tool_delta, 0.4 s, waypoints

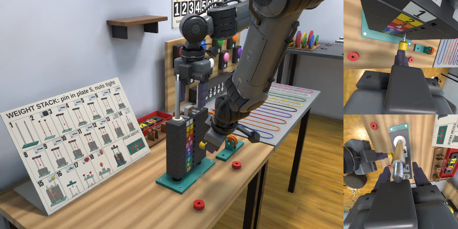R 58 317 835, 0 100 0, -81 0 59, 62. L 118 451 788, -15 84 52, 54 -37 75, 0. Base. Camera 577, 0 40 92, 100 0 0

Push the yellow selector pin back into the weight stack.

R500500500 L516501506
